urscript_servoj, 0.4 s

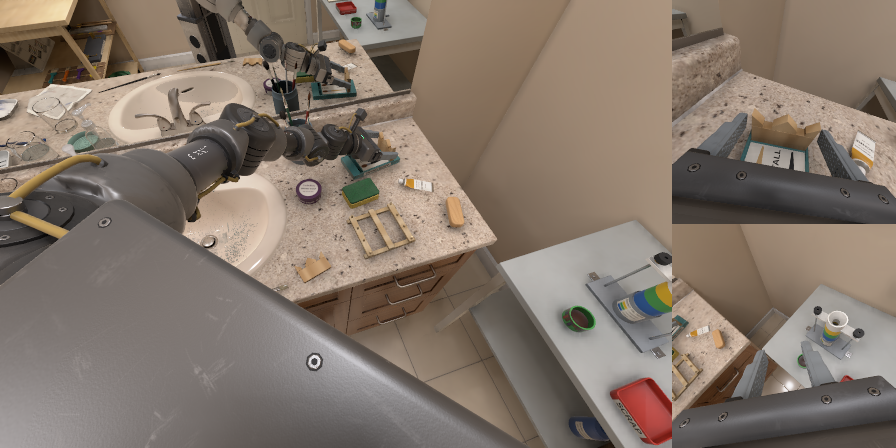R joints 96 70 -87 137 -69 -30 -37, 511 -357 1178, 70 10 -70, 15 -99 0, 45. L joints 63 25 -114 39 18 12 -85, 789 259 915, 77 -48 -42, -53 -85 0, 94. Torso joints 866. Base. Head 31 57. Camera 110 35 1548, 46 27 -84, 51 -86 0
servoj([1.6818, 1.2272, -1.5111, 2.3972, -1.2120, -0.5182, -0.6405]) # right
rq_move(150) # right
servoj([1.1038, 0.4441, -1.9899, 0.6838, 0.3146, 0.2156, -1.4900]) # left
rq_move(37) # left
set_torso([0.866])
set_base([0.000, 0.000, 0.0000])
set_head([0.5328, 1.0031])

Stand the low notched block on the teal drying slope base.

servoj([1.6825, 1.2272, -1.5111, 2.3991, -1.2132, -0.5188, -0.6385]) # right
servoj([1.1839, 0.5387, -2.0167, 0.9061, 0.2731, 0.0975, -1.5031]) # left
set_base([0.000, 0.000, -0.0001])
